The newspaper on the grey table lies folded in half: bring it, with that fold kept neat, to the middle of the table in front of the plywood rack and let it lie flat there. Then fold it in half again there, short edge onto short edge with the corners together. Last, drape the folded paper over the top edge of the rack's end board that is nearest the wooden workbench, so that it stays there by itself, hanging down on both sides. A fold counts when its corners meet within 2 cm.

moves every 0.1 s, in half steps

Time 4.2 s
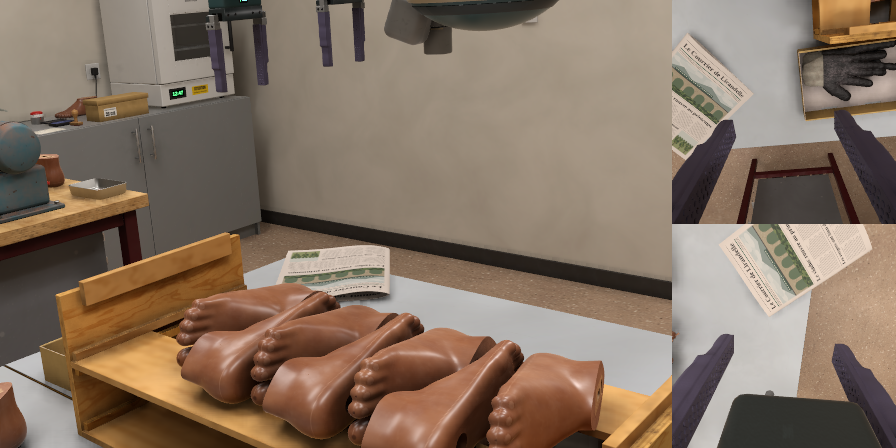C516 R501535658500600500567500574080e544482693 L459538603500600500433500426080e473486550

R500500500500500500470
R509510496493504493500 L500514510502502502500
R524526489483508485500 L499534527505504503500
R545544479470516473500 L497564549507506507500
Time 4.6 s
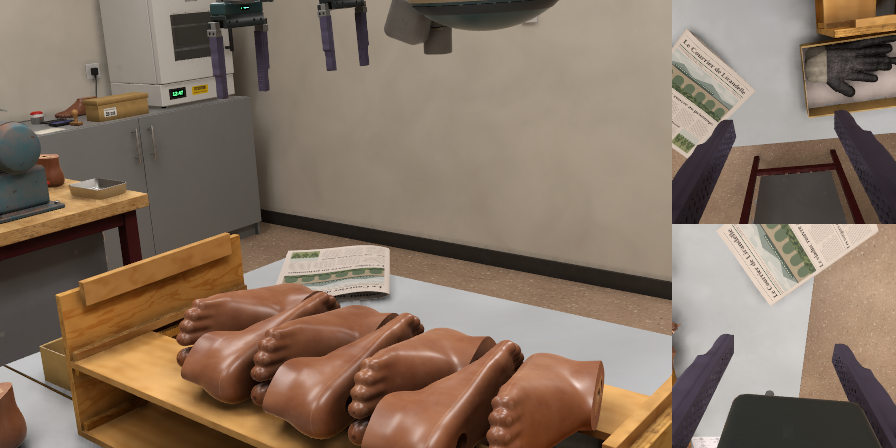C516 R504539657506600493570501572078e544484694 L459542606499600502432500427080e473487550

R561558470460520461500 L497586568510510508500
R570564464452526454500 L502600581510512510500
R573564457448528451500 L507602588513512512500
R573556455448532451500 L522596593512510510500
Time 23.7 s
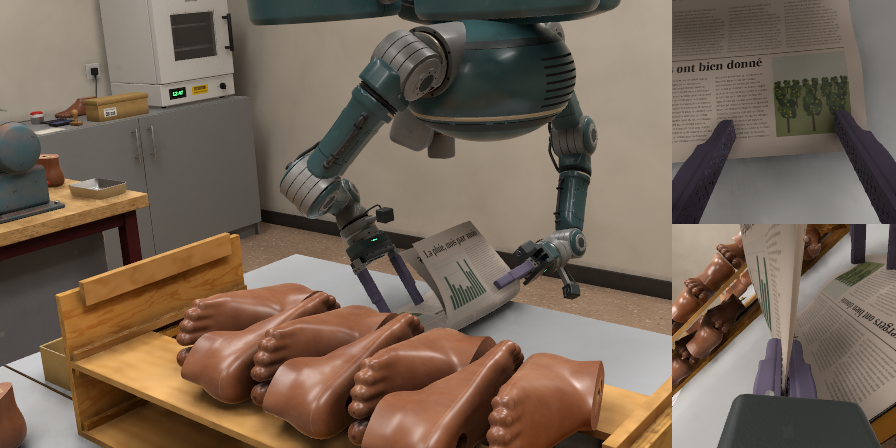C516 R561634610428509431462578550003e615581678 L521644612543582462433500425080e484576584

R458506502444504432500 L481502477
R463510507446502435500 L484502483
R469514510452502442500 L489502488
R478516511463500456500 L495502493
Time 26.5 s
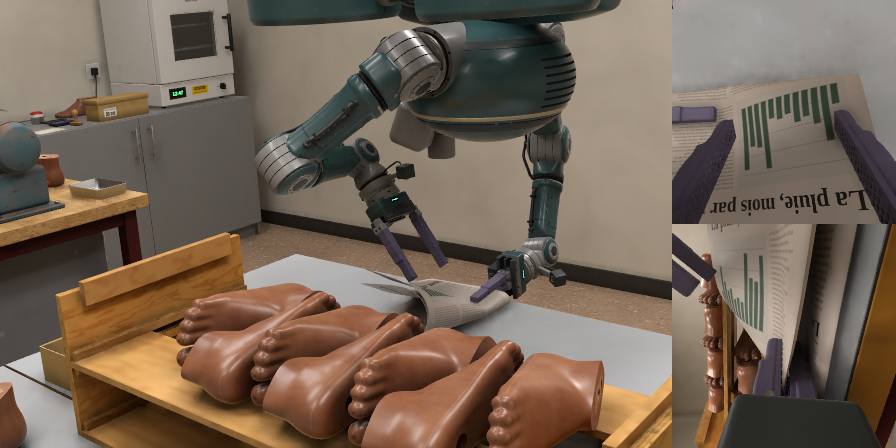C516 R553642612434513426509599510003e603585680 L532625602543581460433499426080e475566581

L502622491523500524500
L499590496516500517500
L500554498
L505506495505500503500
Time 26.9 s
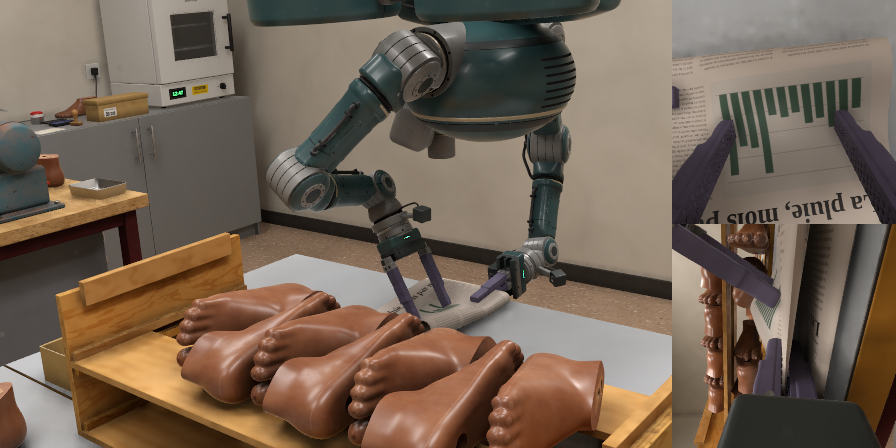C516 R553642612433513426509599510003e603585680 L533641601535588467433499426080e480572578

R500506500 L516472489
L534464475
L550480464
L544514467
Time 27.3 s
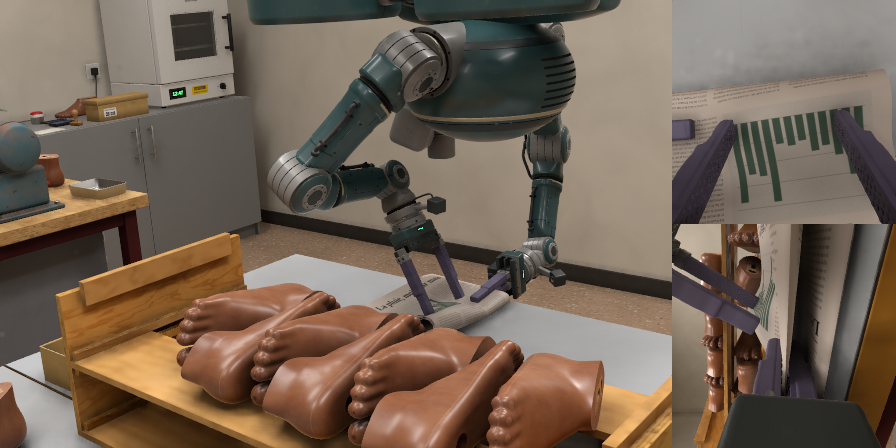C516 R553642612434513426509599510003e603585680 L539636596535588469433500426080e481572575

L530542476
L514546489
L507532493500500502500e507508503
L503500495514502518500
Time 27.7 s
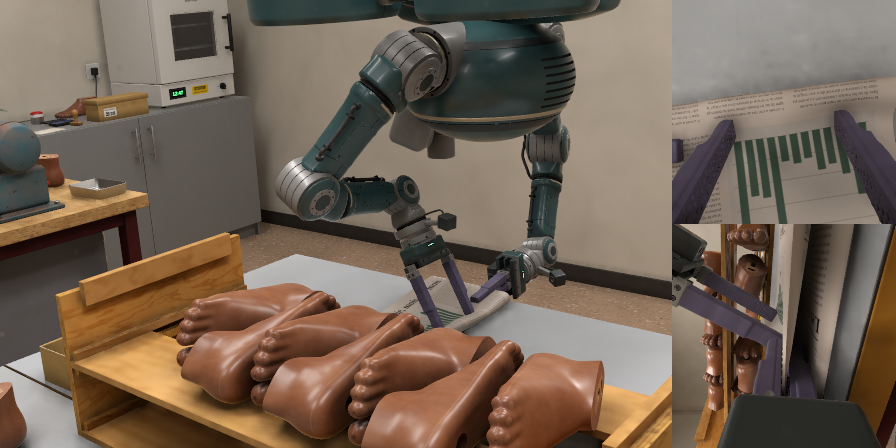C516 R553642612434513426509599510003e602585680 L542643594534589470433500426080e484575575

L502478489529502533500
L497478462537500542500
L488488437536498540500
L487504443526498530500
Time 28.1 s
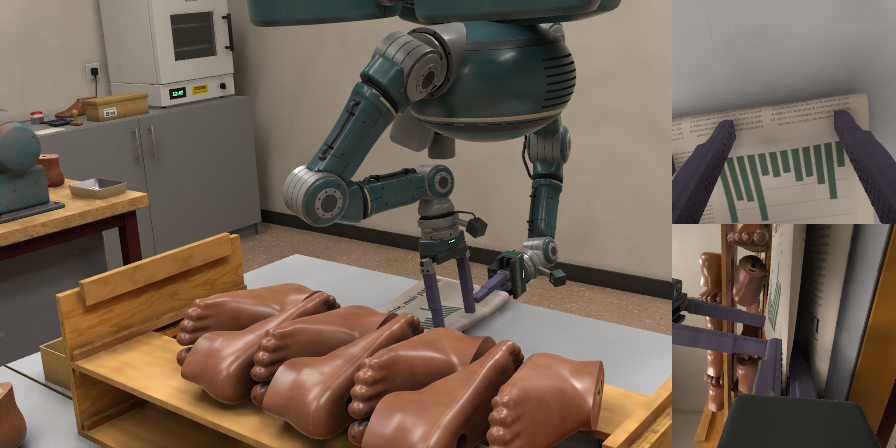C516 R553642612434513426509599510003e602585680 L541639586509599491433500426080e487576566

L492520471
L497530496505500505500
L498528500
L498520500
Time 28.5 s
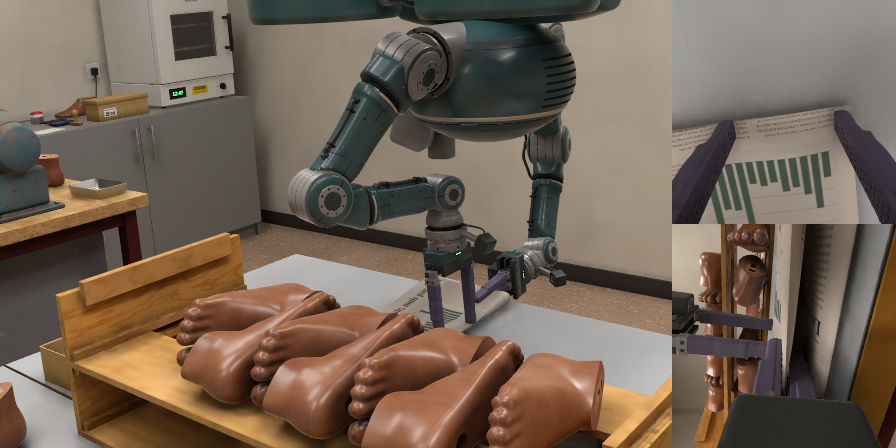C516 R553642611434513426509599510003e603585680 L541643584506600495433501426080e489575561

hold
L494496503
L496476503e495500507
L509470517
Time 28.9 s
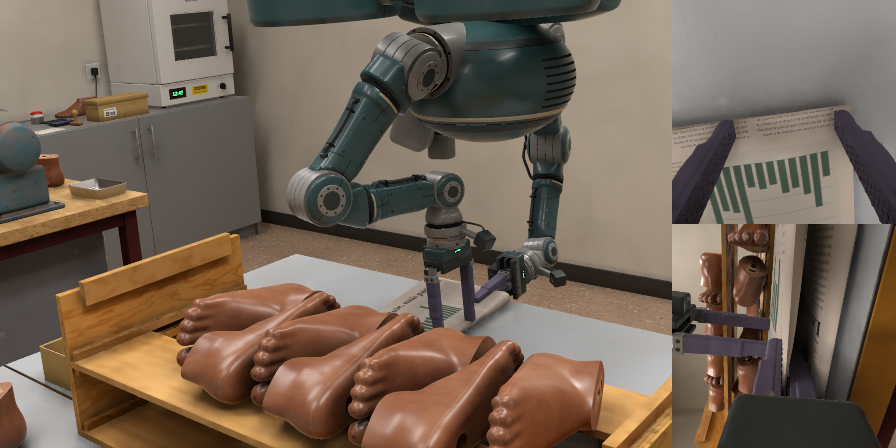C516 R553642612434513426509599509003e603585680 L540641584505600495433500426080e488575561

L529478535
L532502539
L518524521
L503532504
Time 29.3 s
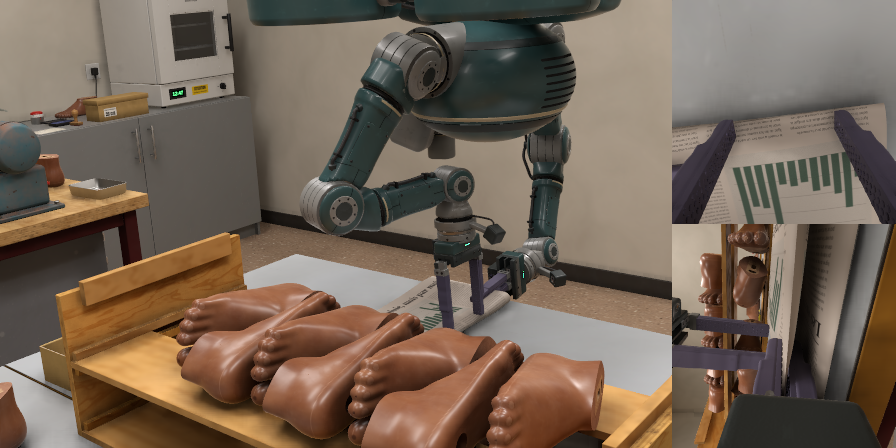C516 R553642612434513426509599509003e603585680 L545642590505600495433499426080e492580567

L498528500
L498518500
hold
hold
hold
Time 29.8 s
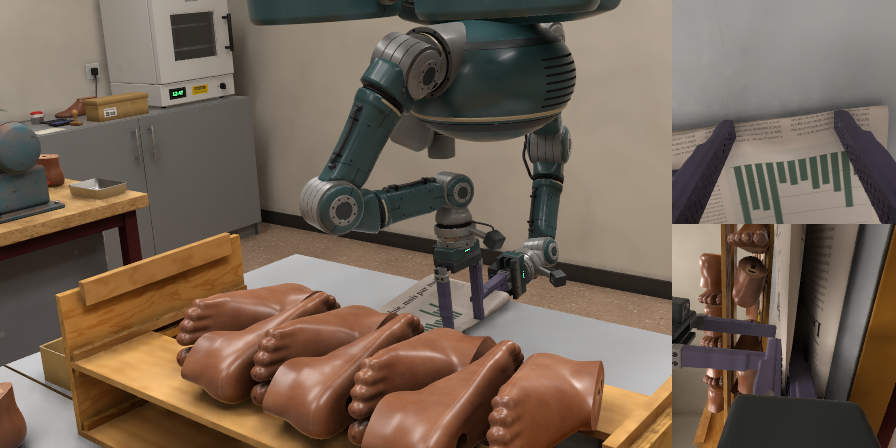C516 R553642612433513426509599510003e603585680 L545644590506600495433500425080e493580567

L498510500
hold
R501506504502500500511
R501502504
R501496504
R501490504
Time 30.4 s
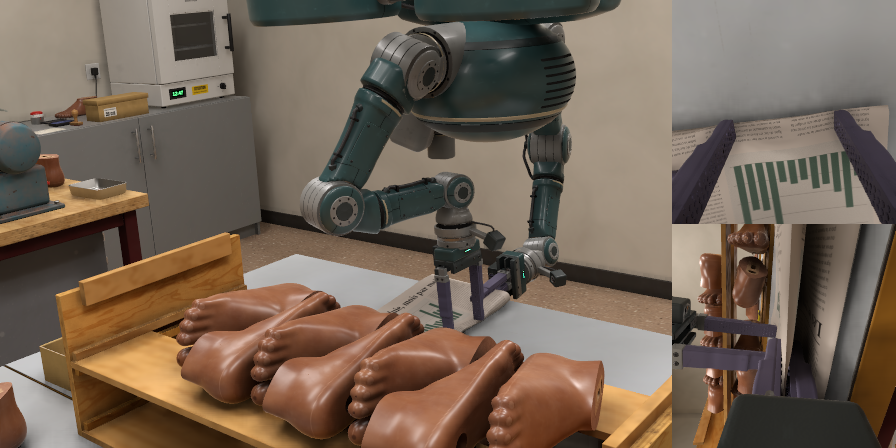C516 R553641612433513427509599510006e603585680 L545644590505600495433500426080e493580567

R501488504
R511492514
R524492528
R539492543
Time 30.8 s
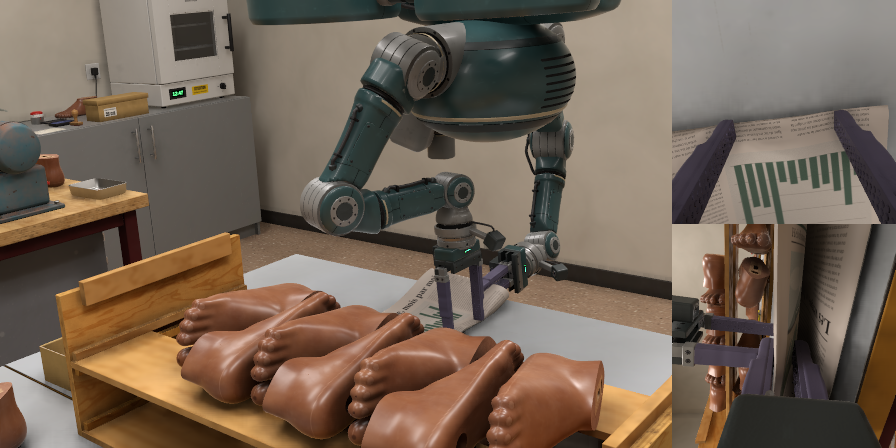C516 R555639614433514427509599511014e605582683 L545644590505600495433500426080e493580567

R552490555500500500486e518474531
R559486552502500498500
R560476537504500497500
R548472505505500495500
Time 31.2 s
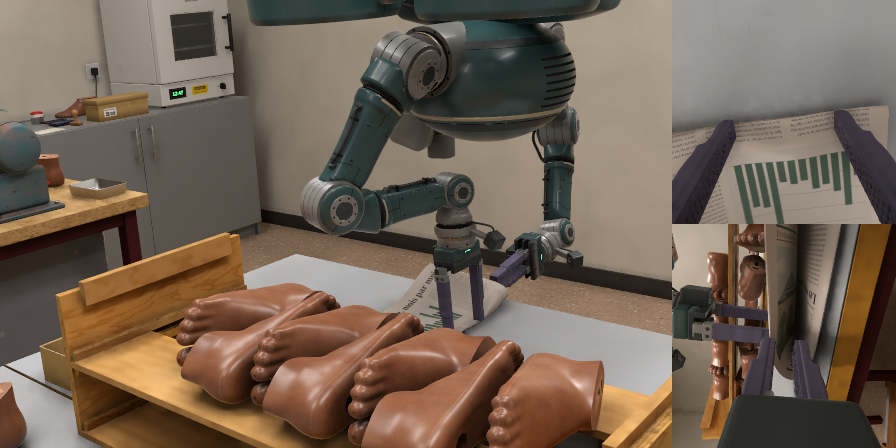C516 R565637623434516427511599512013e610576689 L545644590505600495433500426080e493580567

R529472472507500495500
R503490451505500495500
R482516451
R477536464
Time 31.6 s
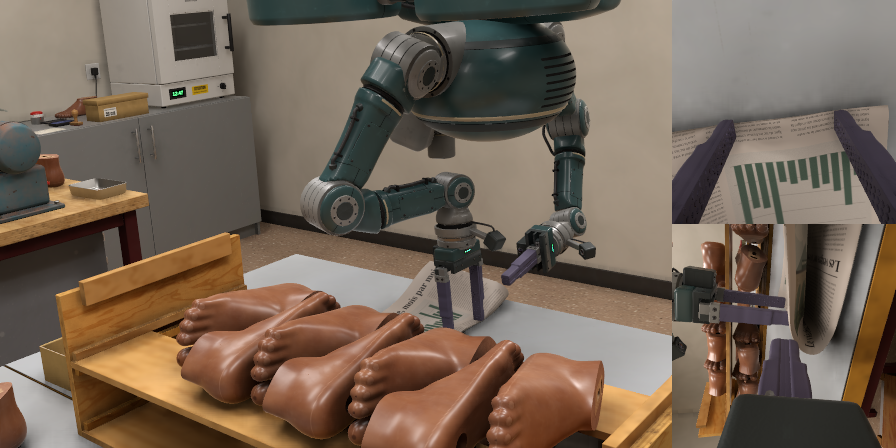C516 R567635617434520428514598515000e614575689 L545644590505600495433499426080e493580567

R484544483
R490540490 L501496504
R495534495 L501476504
R499524494 L513468516e506510519
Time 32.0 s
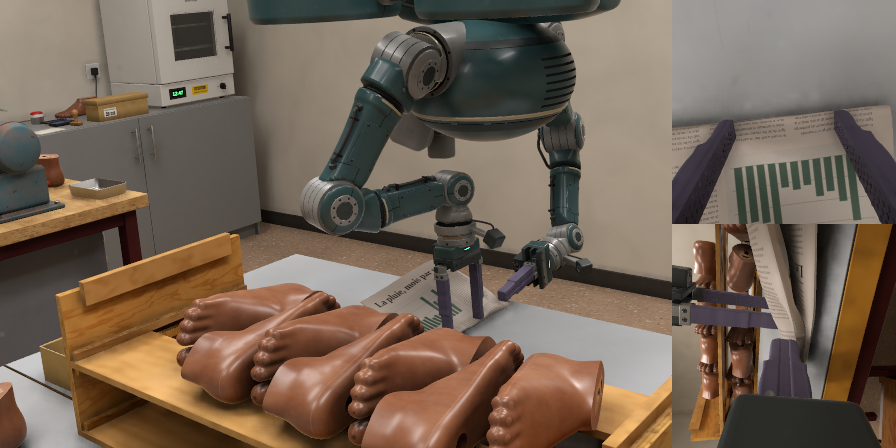C516 R566641615434519428512598514000e610580683 L545642590505600495433499426080e493580567

L529476531
L531498535
L520520520
L503530504
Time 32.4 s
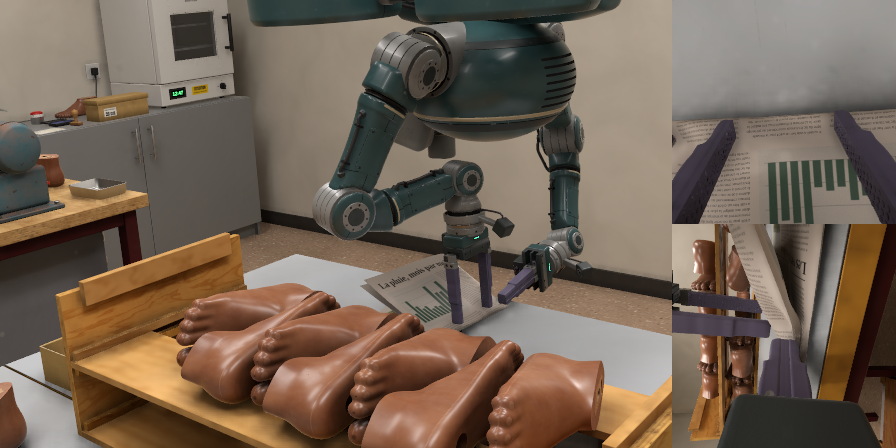C516 R566641614434518427512598514000e610581682 L550641595505600495433500426080e497584573

L498528498
R499496506 L498520498
R501472514
R479458537504500497500
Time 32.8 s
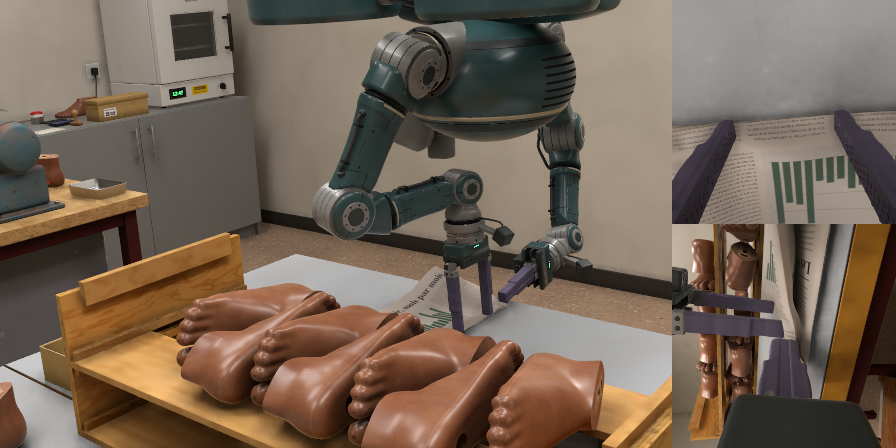C516 R566640615434520427513598515000e611579685 L550644595506600496433501426080e497584572

R442460566
R433490564 L498508498
R455528541
R484546513
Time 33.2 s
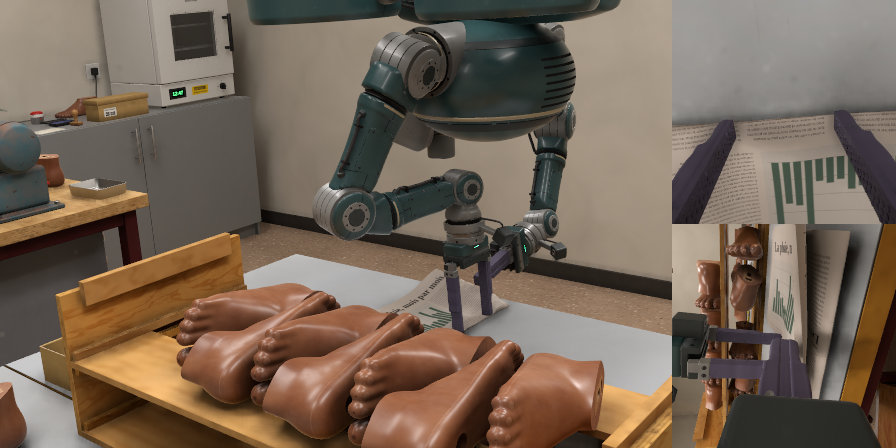C516 R556637625434521427514598516000e607576692 L550644595505600495433500426080e497584572

R496540503
R500524500
hold
R500492502
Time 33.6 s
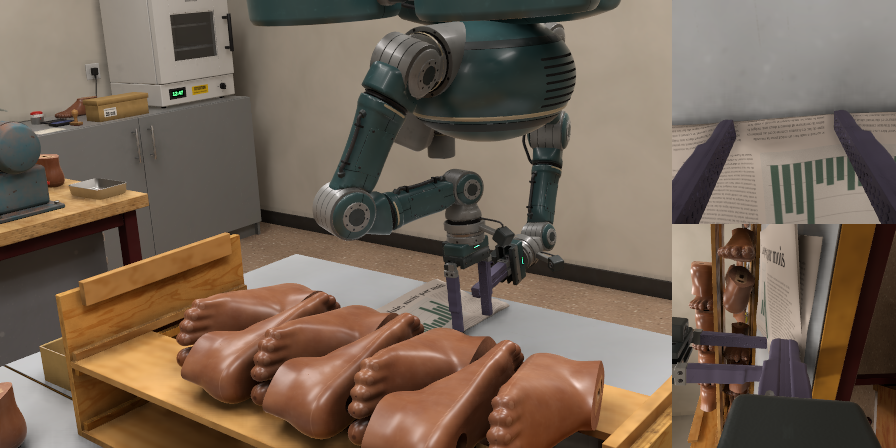C516 R555642626434520427513598515000e605579689 L550644595505600495433500426080e497584572

R496468503
R479454518
R455460541
R450492547
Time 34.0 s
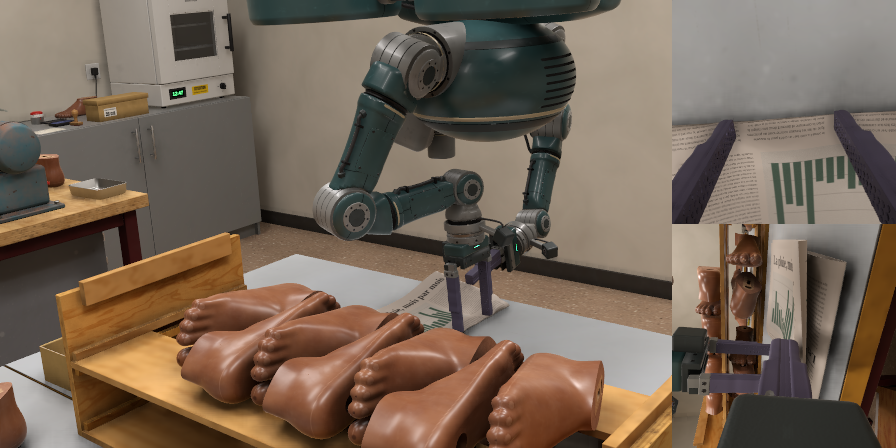C516 R551635629434521428514598516000e606574695 L550644595505600495433500426080e497584572

R467528531
R488544511
R498538500
R500524500
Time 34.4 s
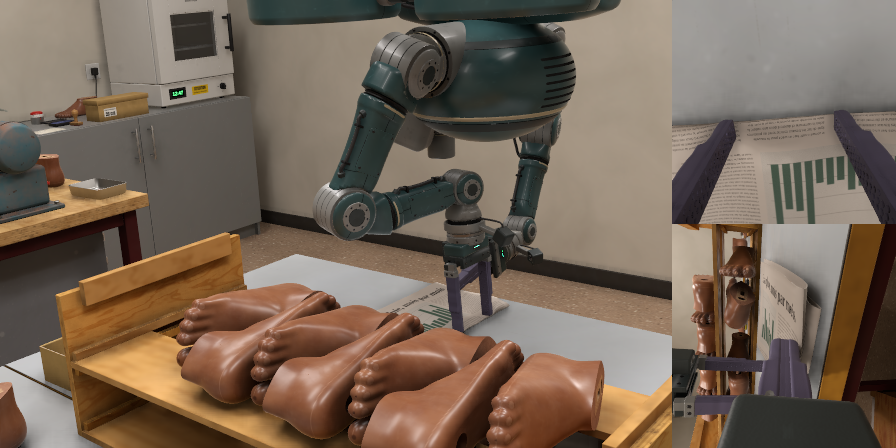C516 R547641633434520427514598515000e600577692 L550644595505600495433500426080e497584572

hold
R498492502
R495468505
R483454516
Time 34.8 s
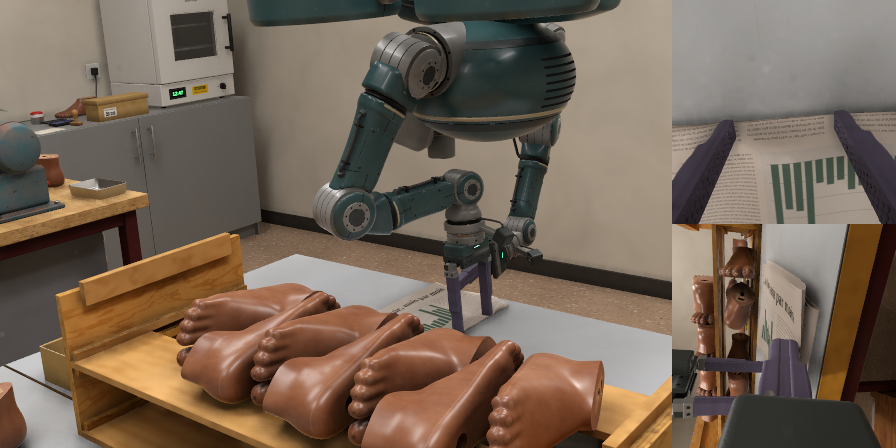C516 R547640633434521428514598515000e601576693 L550644595505600495433500426080e497584572

R469460530
R465490531
R476528521
R489546508
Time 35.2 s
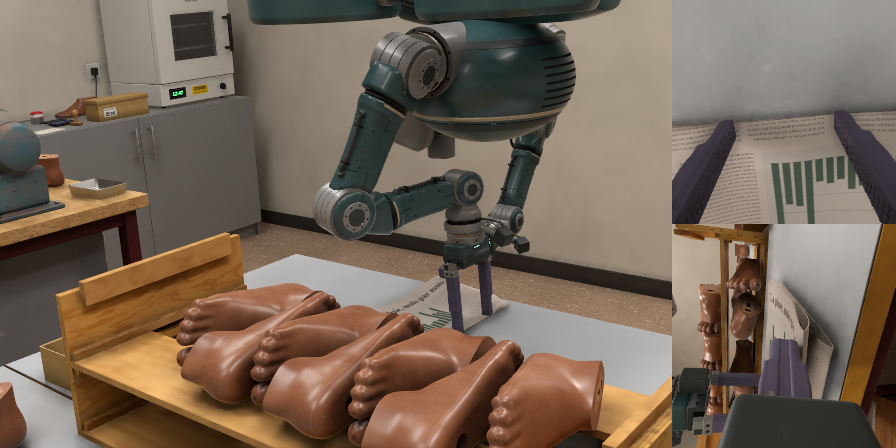C516 R541637639434521427514598516000e599574696 L550644595505600495433500426080e497584572

R496540503
R500526500 L500494498490500492500
L500472498477500478500
L493456497469504465500
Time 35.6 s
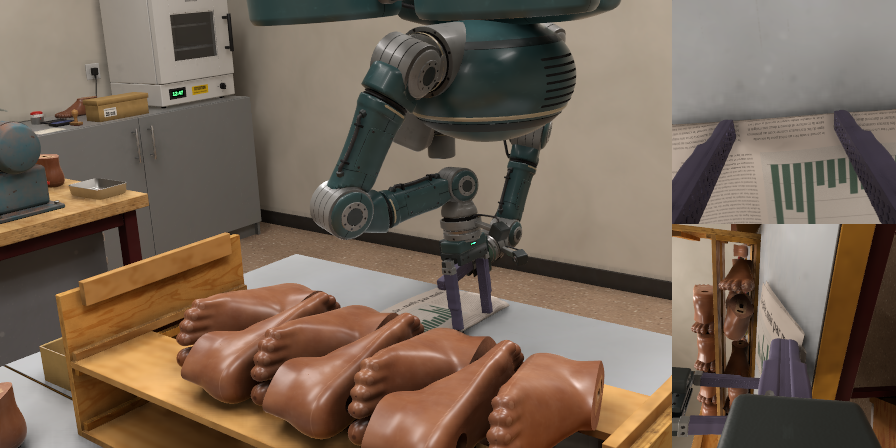C516 R541642639434520427513598515000e596578692 L550642595511599489433499425080e495583573

L483448497468510459500e440464518
L474452501478528460500
L467458507494552458500
R505498503 L463466509513576461500
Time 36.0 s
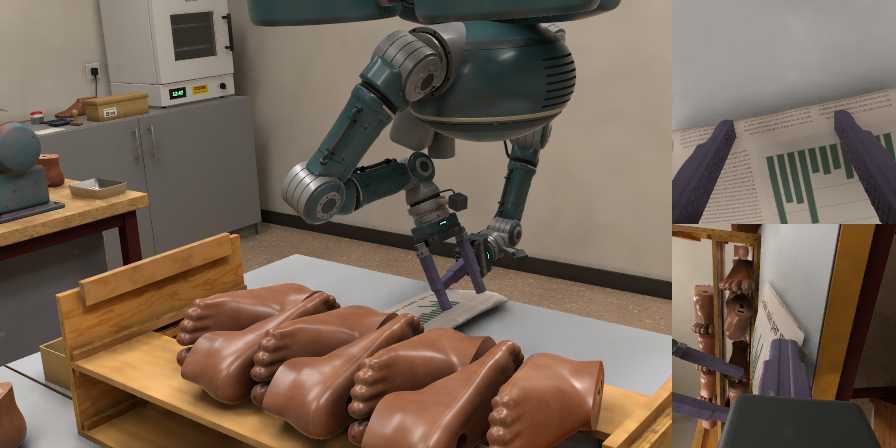C516 R541642639434519427513598515000e596578693 L545633595532590471422508438080e484576576

R507484507502500498540 L462474512527590462500
R521470514502500498540e520470531 L463480511536596464500
R540462525502500500540e530460537 L463482511538598464500
R564470534500500500540 L462482514538598464500
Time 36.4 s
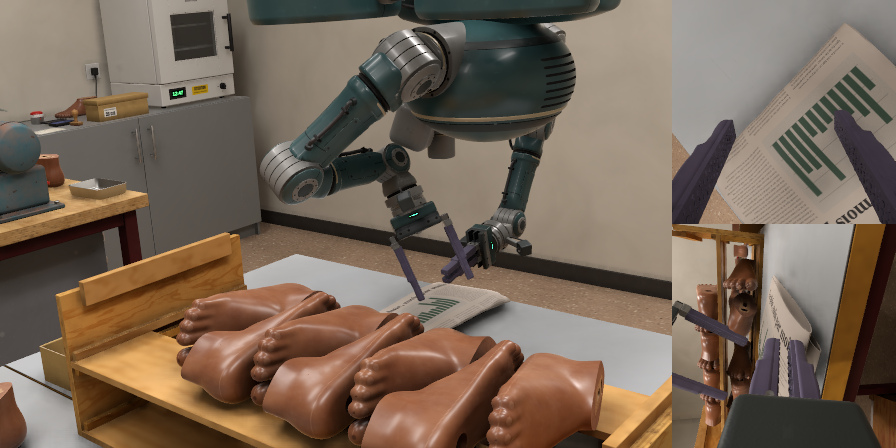C516 R545637641434521428514598516011e600573698 L538628598535588468407536498080e477568579

R583484539498500500540 L462482516538598464500
R598502530498500502540 L469486518538598466500
R607516518498500502533 L478492525538598464500
R609526507496498503500 L490496533538598464500
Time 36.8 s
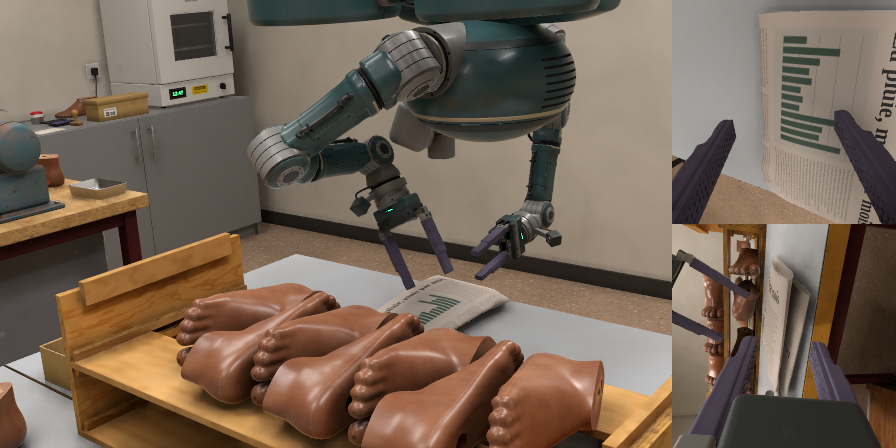C516 R562636647434520428513598515047e608570698 L532625601535588468438548562080e473562581

R609528503496498503500 L498500539539596462500
R594526500 L502502542539596462500
R577522499498500502500 L505502544539596462500
R549516501 L503502544539596462500
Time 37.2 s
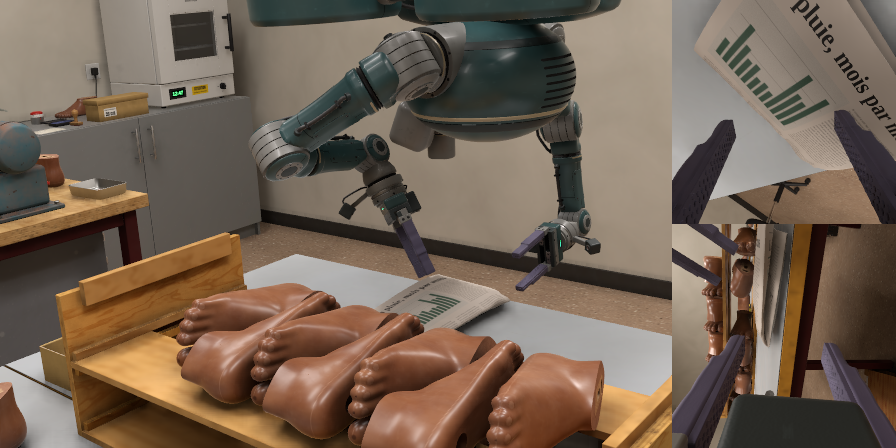C516 R581641648434518427512598513062e611576689 L532625609537587467502534594080e473562589

R522508500 L502502542540594464500
L501502538534586467500
L503502534529572472500
L502502522520548480500
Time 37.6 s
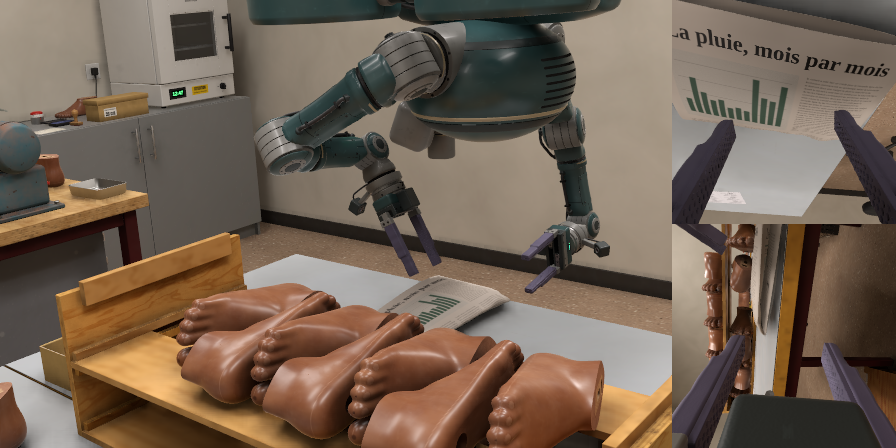C516 R584642648434517427511598513062e612578687 L532626617537586466559507581080e474561597

L500500510510524490500
hold
hold
hold
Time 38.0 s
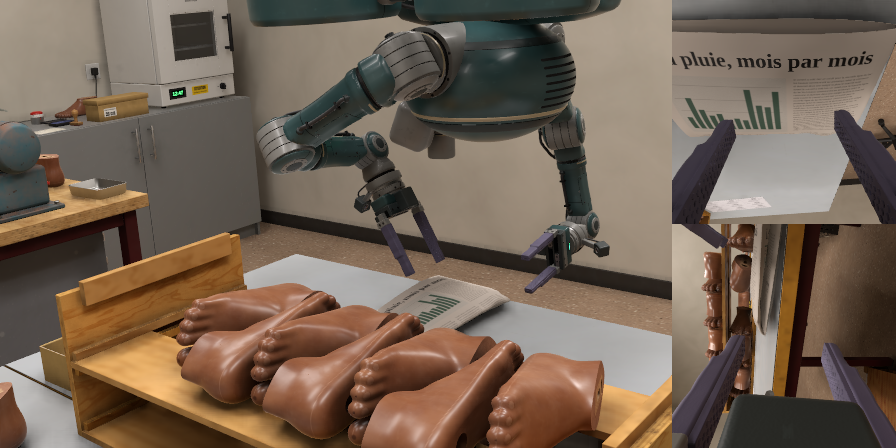C516 R584642648434517427511598513062e612578687 L532626618537586466567500574080e475561598

hold
L495532505
L490562510
L488580511
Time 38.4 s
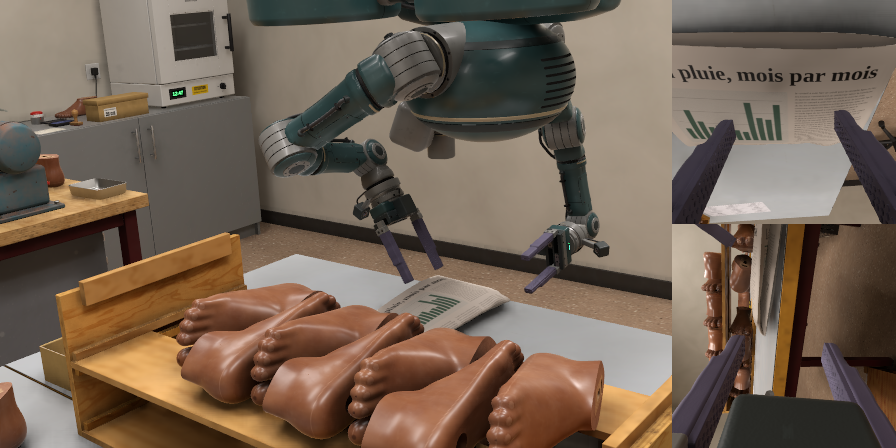C516 R584642648434517427511598513062e612578687 L531631619537586465567501574080e476564598

L489576508e520522508
L493558505
L496536503502500502500
L498516500
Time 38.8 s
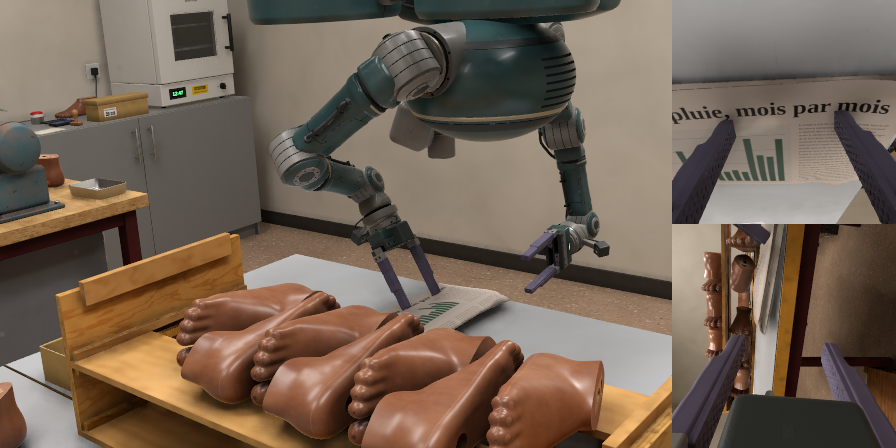C516 R584642648434517427511598513062e612578686 L530643620538586466567500574080e479567599

L500506500
hold
hold
L502502502500490500500
L505502503500478500500
